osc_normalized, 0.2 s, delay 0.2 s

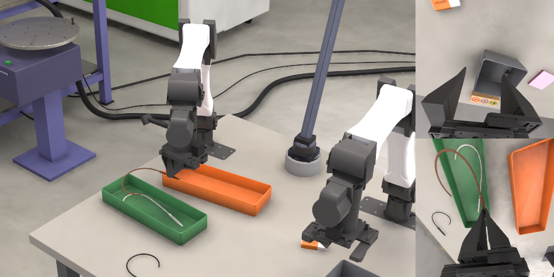R 374 -181 117, 1 0 -100, -100 2 -1, 5. L 397 294 114, 3 -1 -100, 0 100 -1, 75. Camera 1510 680 1055, -72 -48 -51, -56 83 1

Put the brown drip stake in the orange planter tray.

[-0.258, 0.147, -0.012, 0.001, 0.005, -0.138, 0.96, 0.000, 0.000, 0.000, 0.000, 0.000, 0.000, -1.00]
